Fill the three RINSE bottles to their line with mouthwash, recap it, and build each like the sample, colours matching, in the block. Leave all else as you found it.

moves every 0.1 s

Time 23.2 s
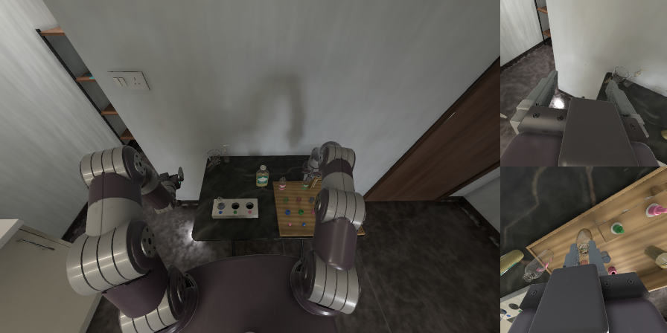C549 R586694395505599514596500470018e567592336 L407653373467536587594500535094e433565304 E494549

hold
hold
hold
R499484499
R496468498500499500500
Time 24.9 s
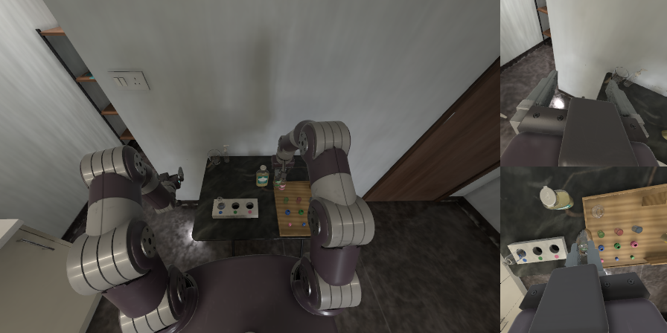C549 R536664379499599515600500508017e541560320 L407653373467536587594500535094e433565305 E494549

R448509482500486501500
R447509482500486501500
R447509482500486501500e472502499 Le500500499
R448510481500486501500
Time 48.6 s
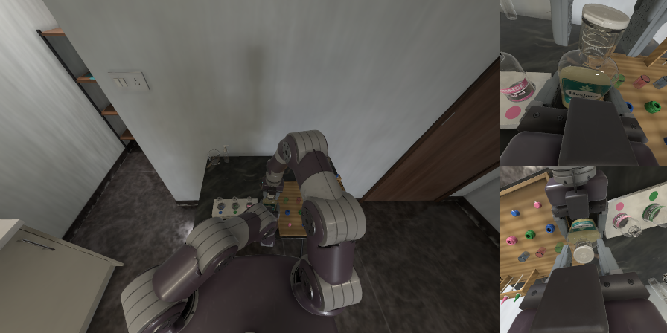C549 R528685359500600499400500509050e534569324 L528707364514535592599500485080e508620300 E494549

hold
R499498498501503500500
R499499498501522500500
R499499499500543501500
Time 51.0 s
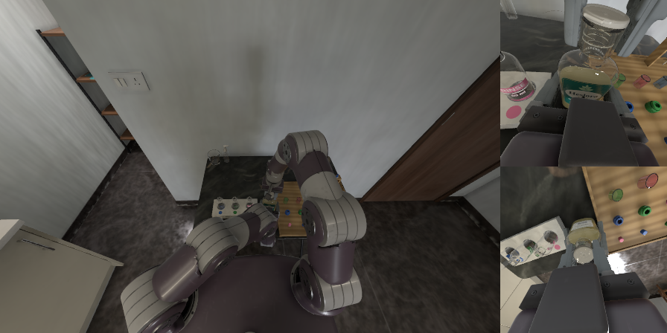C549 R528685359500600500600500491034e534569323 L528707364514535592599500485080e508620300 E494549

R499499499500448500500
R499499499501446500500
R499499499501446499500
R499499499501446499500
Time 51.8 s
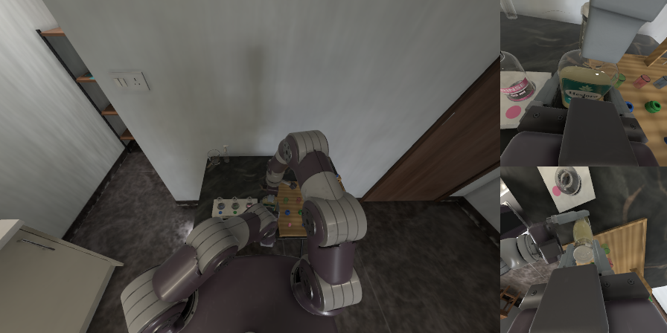C549 R529685359500600499514501599034e535569323 L528707364514535592599500485080e508620300 E494549

R499499499501446499500
R499499499501450500500
R499497499501469500500
R499496499500489500500
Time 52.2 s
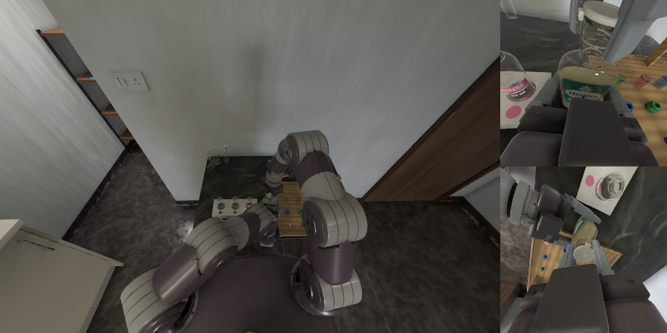C549 R528685359500600500441500581034e535568323 L528707364514535592599500485080e508620300 E494549

hold
hold
hold
R500490499
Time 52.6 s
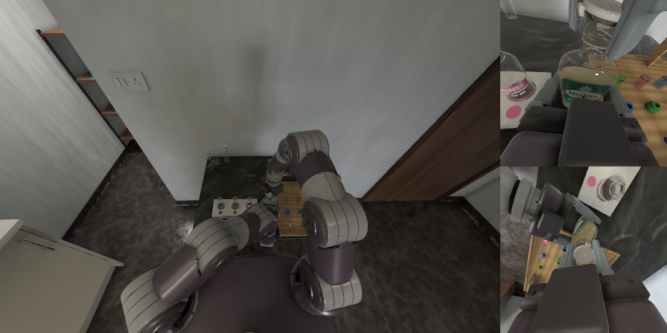C549 R528684359500600500440500580034e535568323 L528707364514535592599500485080e508620300 E494549

R501480499
R508469499
R514463499 L499497497
R513465498 L499490492500503496500
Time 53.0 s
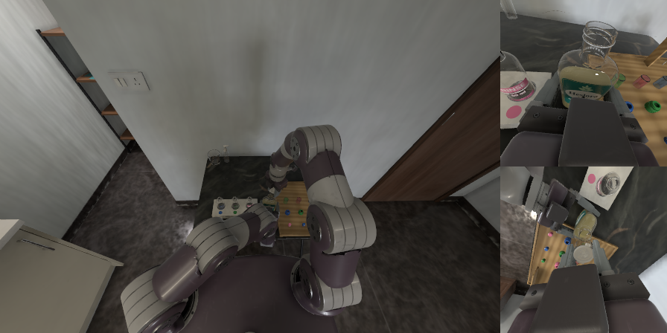C549 R532673359499600500440499580034e538560317 L528707364514535592599500485080e508620300 E494549

R507470499 L498481485500507492500
R500474499500499499500 L495476480499510489500
R495478498 L491474478498511487500
R489485497500497500500 L486476478497512487500
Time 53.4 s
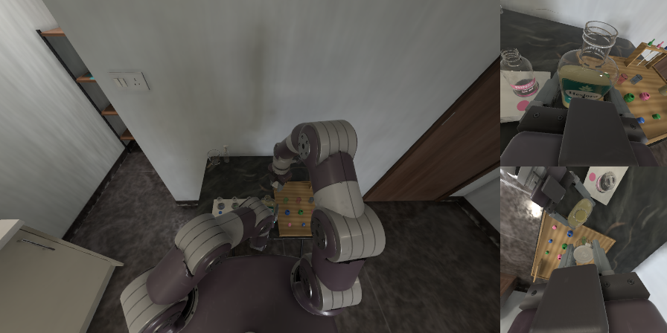C549 R533661359500600500439500579034e539554312 L526698356532534588595485472080e504610300 E494549

R483491496500495500500 L482479479497513487500
R477496494499493500500 L478482482496513487500
R473500493500492500500 L474484483495513487500
R471501493500492500500 L471487484494513488500
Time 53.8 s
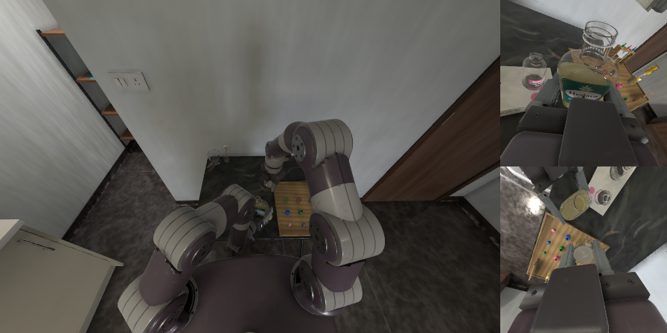C549 R524660357501600500432500573034e535553310 L517690347554532578583465457080e490603307 E494549

R471501493500492501500 L469489485494513488500
R471501493500492501500 L467492487493513488500
R472502493500492500500 L465494488493513488500
R472501493500492500500 L465496489492512488500
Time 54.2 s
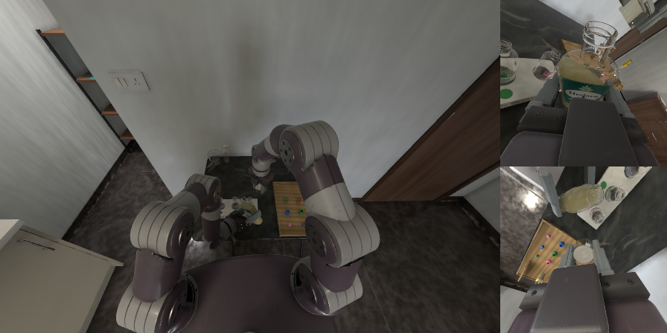C549 R512661355501600500423501564034e528554309 L504687342573528562566446448080e464603317 E494549

R472501493500492501500 L465498491491512489500
R472501493500492501500 L466499492491513490500
R472501493500492501500 L467501493491513491500
R473501494500492501500 L470503495490513492500
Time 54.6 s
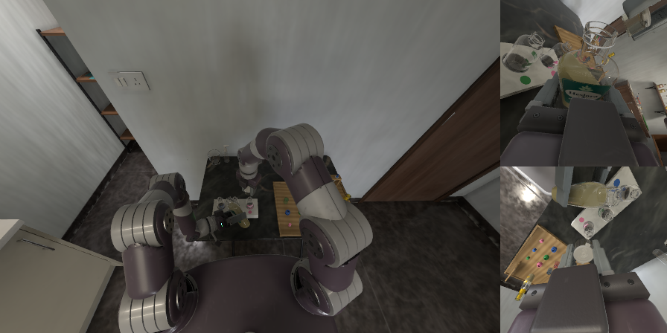C549 R502661353501600500417501556034e523555308 L492686339585524546548431446079e438605319 E494549

R473502493500492501500 L472505496489513492500
R473502493500492500500 L475506498489513492500
R473501493500492500500 L478507499489512493500
R473501493500492501500 L483509500488512494500
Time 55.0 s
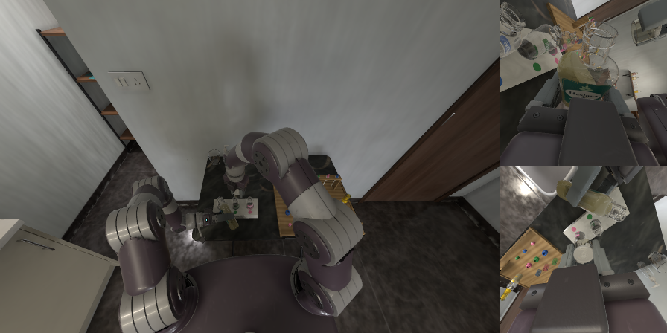C549 R488662350501600500410501543034e516558308 L479689338596517523527417452079e425611319 E494549

R474501493500492501500 L488509501488512494500
R475501493500492501500 L493507502490510495500
R478501494500493501500 L496506501492508497500
R488500496 L499503500496505499500
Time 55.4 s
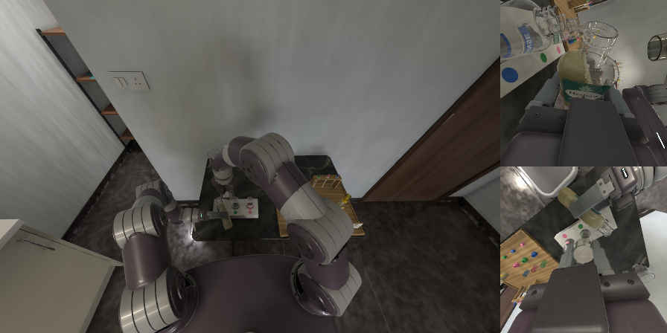C549 R477663348500600500405501533034e510561307 L475693338599512505513408462079e423619321 E494549

R497499498
hold
hold
hold
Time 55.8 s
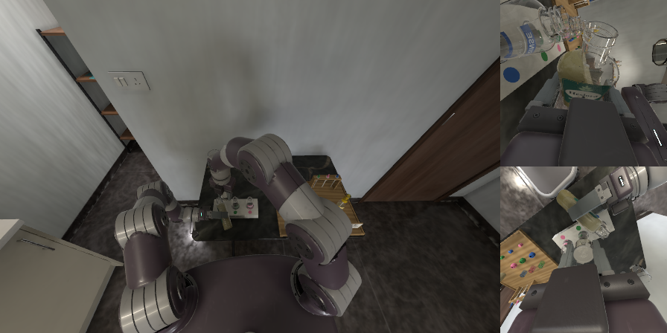C549 R476663347500600500405500532034e510561307 L475693338599512504513408463079e423619322 E494549

hold
hold
hold
hold
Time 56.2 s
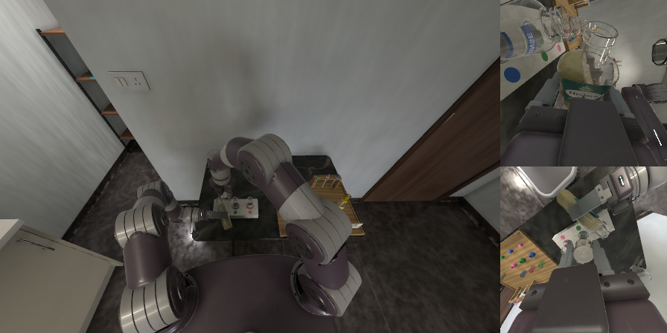C549 R476663347500600500405500532034e510561307 L475693338599512504513408463079e423619321 E494549

R503499499 L503499499
hold
hold
hold
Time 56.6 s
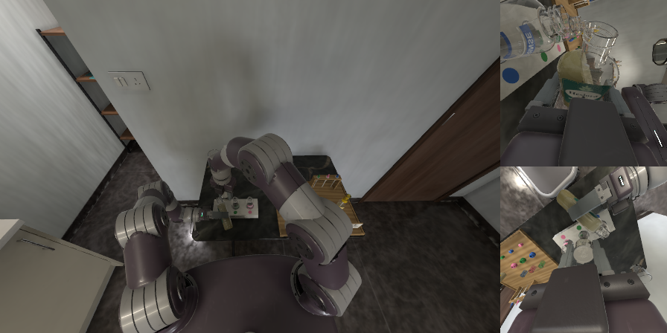C549 R476663347500600500405500532034e510561307 L476693338599512504513408463079e424620322 E494549

hold
hold
R502500499
hold
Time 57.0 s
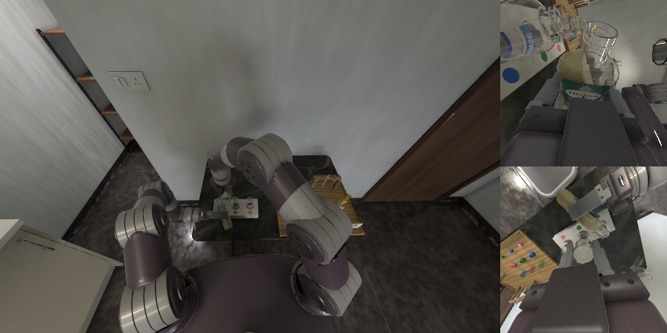C549 R476663347500600500405500532034e510561307 L476693338599512504513408463079e424619322 E494549

R501499499
hold
hold
R503500499 L501498499499500499500
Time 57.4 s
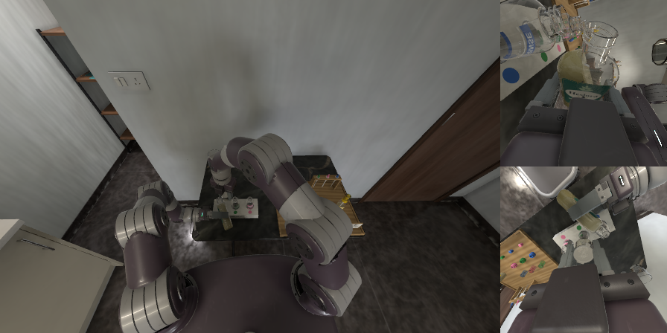C549 R476663347500600500405500532034e510561307 L476693338599512504513408463079e424619322 E494549

R512506499 L501499499498500499500
R521514498501499500500 L501500500498501499500
R528521497 L501501500497501500500
R533527497 L501501499497501500500
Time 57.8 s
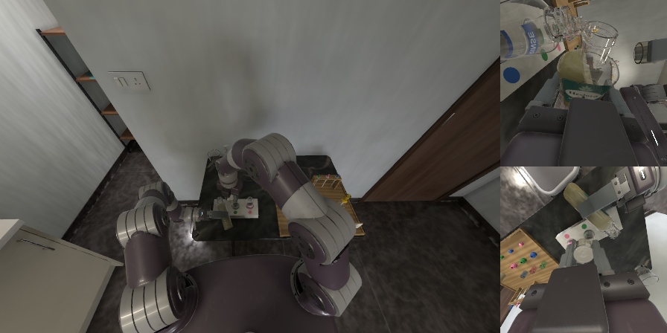C549 R484669347500600500405500531034e513561308 L476694339599511502511407466079e424621322 E494549

R530533496
R525535496
R520531497
R514523497
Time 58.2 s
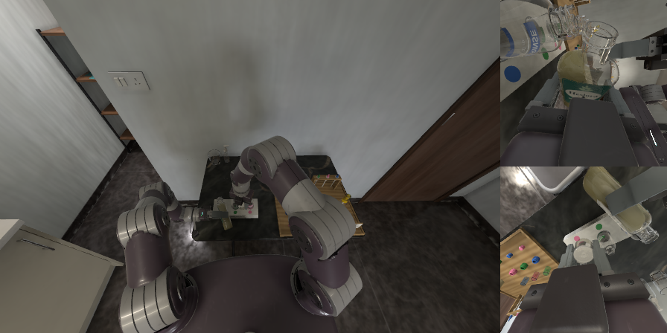C549 R494682346500600500405500531034e514568314 L475694339599511502511406467079e424621322 E494549

R508512498
hold
hold
hold
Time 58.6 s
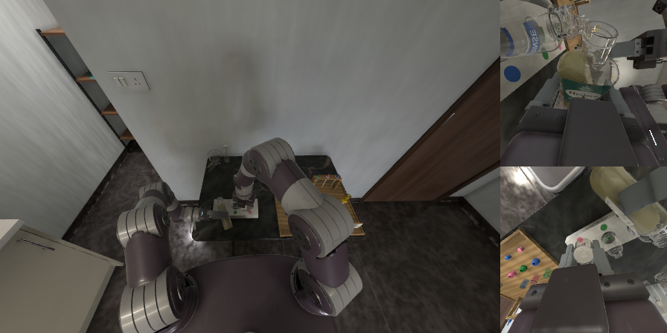C549 R496687345500600500405500531034e515570315 L475694338599511502511406467079e424621322 E494549

hold
hold
hold
R500499499
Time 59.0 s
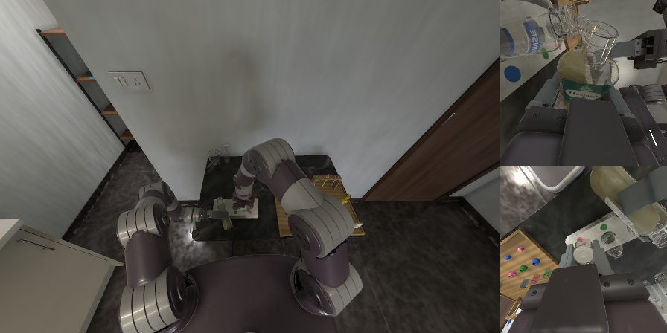C549 R496687345500600500405500531034e515570315 L475694339599511502511406467079e424621322 E494549

hold
hold
hold
L501500499499500499500
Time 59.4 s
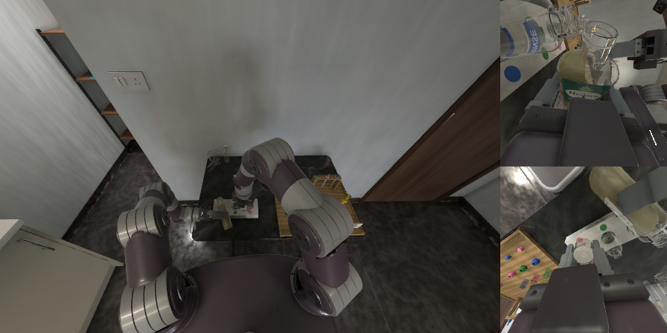C549 R496687345500600500405500531034e515570315 L475694339599511502511406467079e424621322 E494549

L500501499498500499500
L500501499498500500500
L501500499498500500500
L501498499498500499500
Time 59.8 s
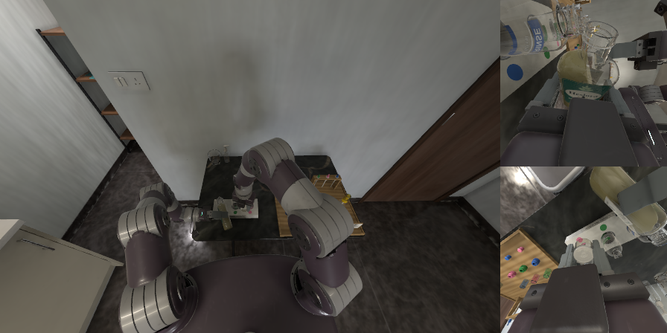C549 R496687345500600500405500531034e515570315 L475695339599510501510405469079e424622322 E494549

L501497499497500498500
L501496499496500499500
L501496499496500499500
L501497499496500498500
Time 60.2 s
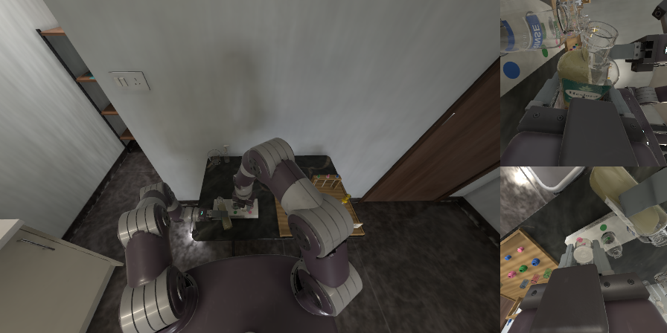C549 R496687346500600500405500531034e514570315 L475694338600509501509404473079e424622322 E494549

L501497499497500498500
L501497499497500499500
L501497498
L501498498498500500500
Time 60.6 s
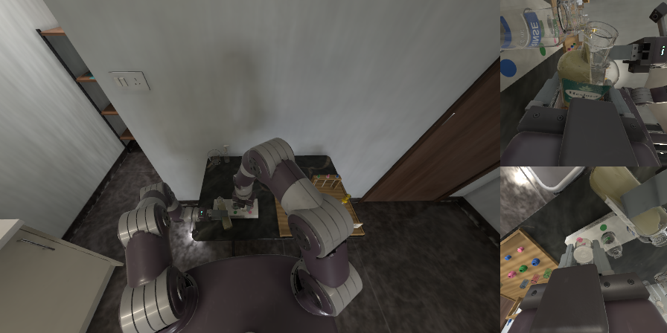C549 R496687346500600500405500531034e514570315 L475693338600507500507403477079e424622322 E494549

L501499499
hold
hold
L501499499499500499500
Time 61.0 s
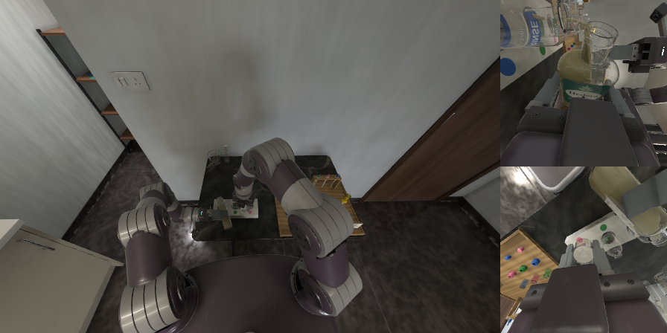C549 R496687346500600500405500531034e514570315 L476693338600508501507403477079e424622322 E494549

L501498499
L501498499498500499500
hold
hold
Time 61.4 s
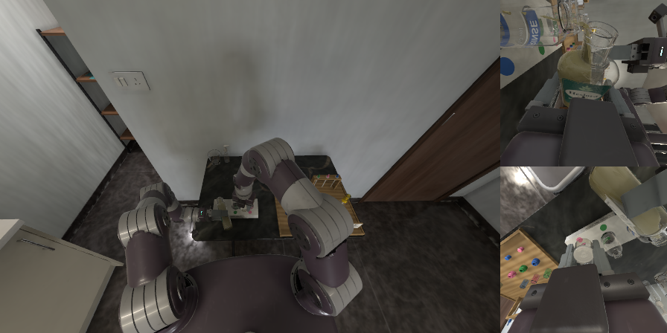C549 R496687346500600500405500531034e514570315 L476692338600506501506403478079e424622322 E494549

hold
L501498499
L501498499498500500500
hold
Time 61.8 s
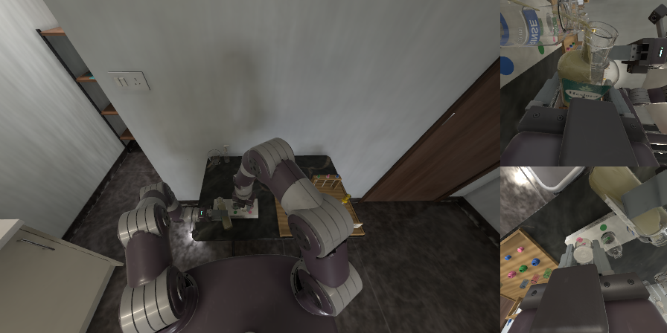C549 R496687346500600500405500531034e514570315 L476692338600506501506402479079e424622322 E494549

hold
hold
L501499499499501499500
hold
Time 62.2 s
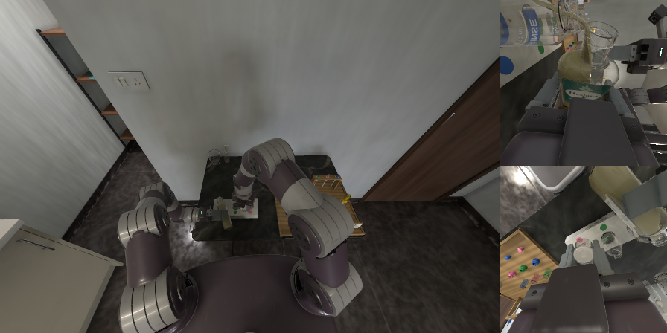C549 R496687346500600500405500531034e514570315 L476692338600506500506402479079e424622322 E494549

hold
hold
L501499499
L501499499498500500500
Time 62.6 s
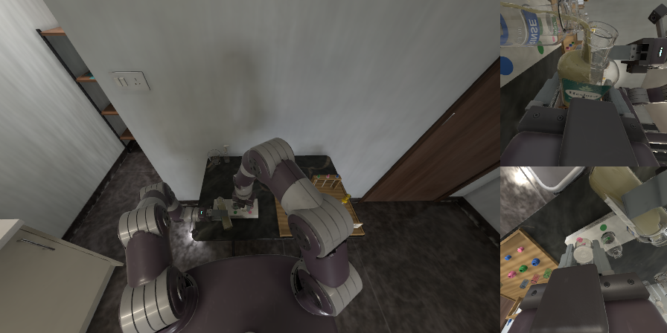C549 R496687346500600500405500531034e514570315 L476692338600506500506402479079e424622322 E494549

hold
L501499499
hold
L501498499498500499500
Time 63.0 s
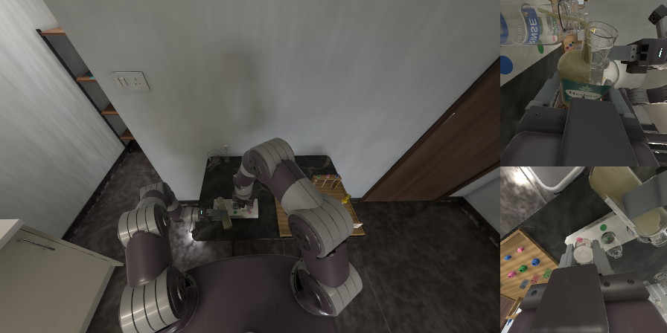C549 R496687346500600500405500531034e514570315 L476692338600506500506402480079e424622322 E494549

hold
hold
hold
hold
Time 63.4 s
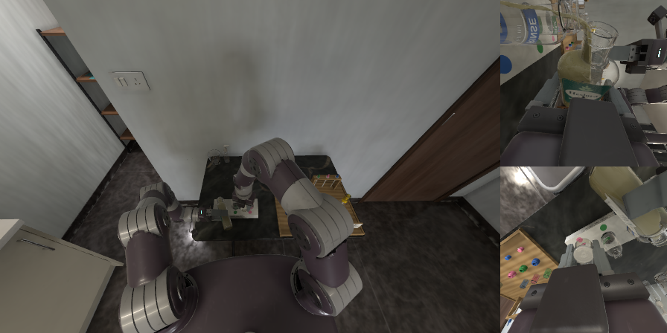C549 R496687346500600500405500531034e514570315 L476692338600506500506402481079e424622322 E494549

hold
hold
hold
L501499499498500499500
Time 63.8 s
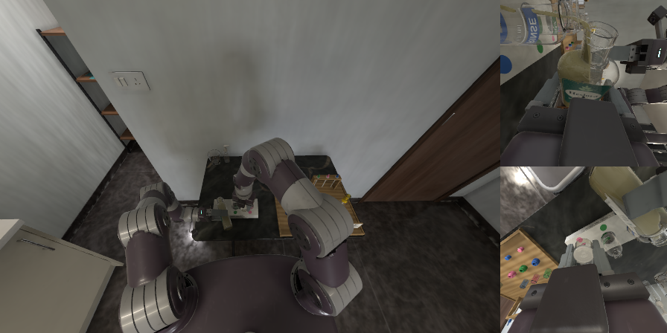C549 R496687346500600500405500531034e514570315 L476692338600506500506402481079e424622322 E494549

hold
L501499499
hold
hold
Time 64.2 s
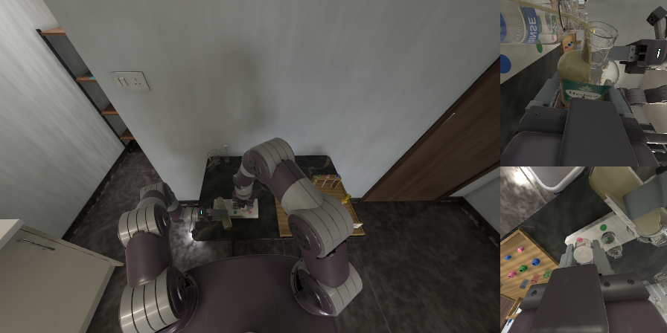C549 R496687346500600500405500531034e514570315 L476692338600505500505402482079e424622322 E494549

L501499499
L501499499498500500500
hold
hold
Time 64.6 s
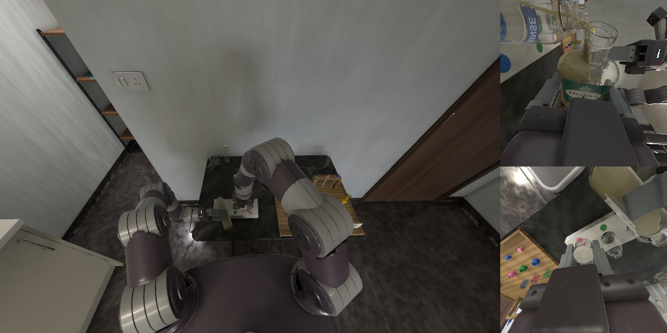C549 R496687346500600500405500531034e514570315 L476691338600505500505402482079e424622322 E494549

L501499499
L501499499498500499500
hold
L501499499
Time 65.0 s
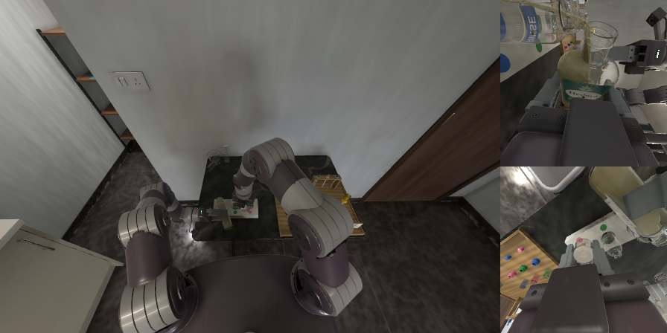C549 R496687346500600500405500531034e514570315 L476691338600505500505402483079e424622322 E494549

hold
hold
L501499499
hold
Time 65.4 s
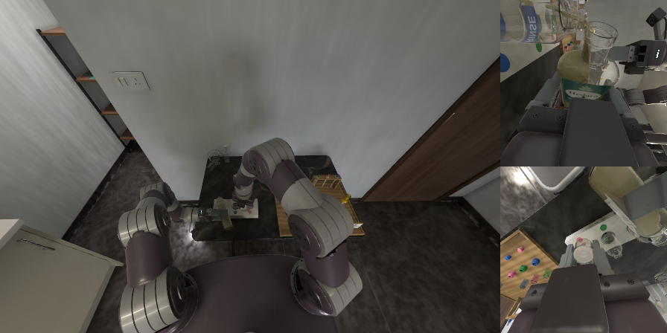C549 R496687346500600500405500531034e514570315 L476691338600505500505402483079e424622322 E494549

L501499499498500499500
hold
L501499499
hold
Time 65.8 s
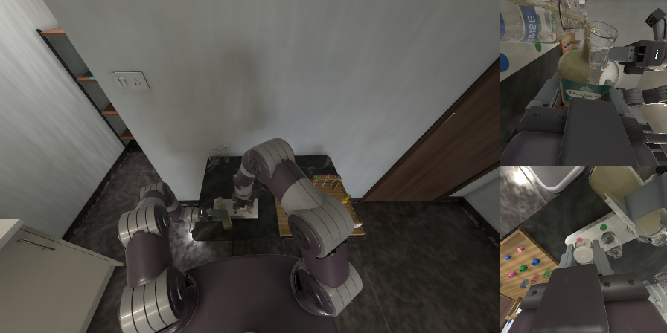C549 R496687346500600500405500531034e514570315 L476691338600504500504401483079e424622322 E494549

hold
L501499499498500500500
hold
hold
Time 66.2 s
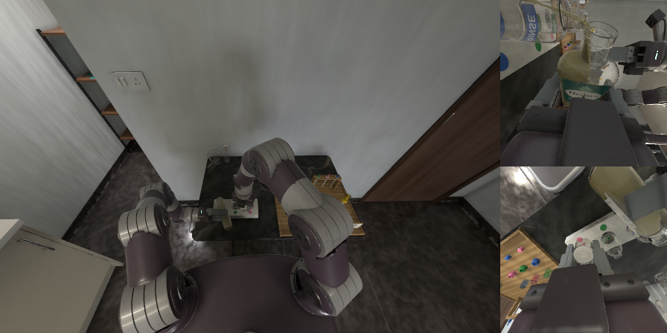C549 R496687346500600500405500531034e514570315 L476691338600505500504401484079e424622322 E494549

hold
L501499499498501499500
hold
hold
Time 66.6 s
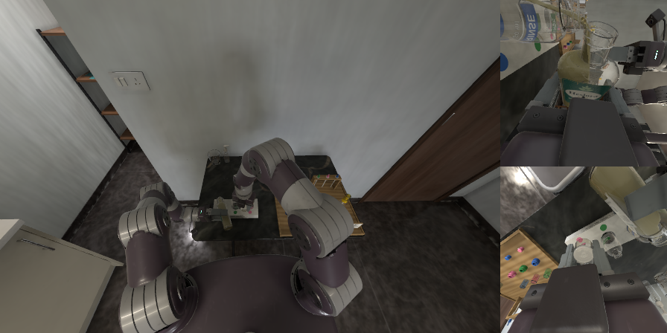C549 R496687346500600500405500531034e514570315 L476691338600504499504401485079e424622322 E494549

hold
hold
L501499500
hold
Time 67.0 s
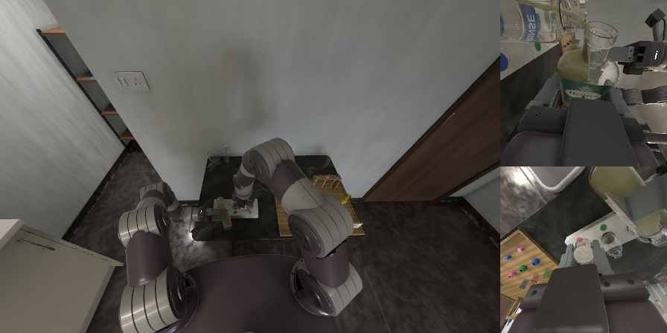C549 R496687346500600500405500531034e514570315 L476691338600504499504401485079e424622322 E494549

L501499499498500499500
hold
L501499499
L501499499497500500500
